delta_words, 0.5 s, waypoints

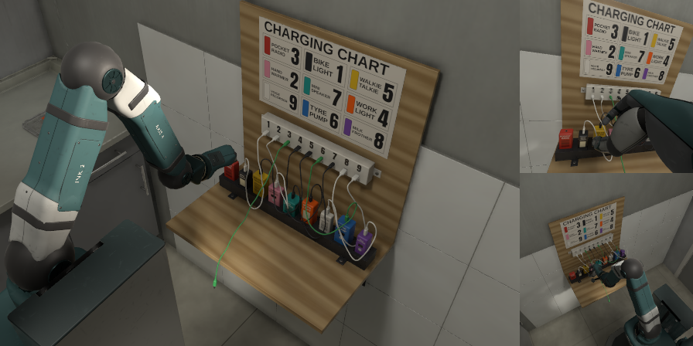R -106 899 1032, -5 78 62, 90 -23 36, 15, tips 15 26 124, 15 68 125, 6 44 74. Base. Camera 1989, 0 67 74, 100 0 0

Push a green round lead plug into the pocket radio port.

R right 0 tipaway 0 close 1t500499500i500499500m500500500 B353479666
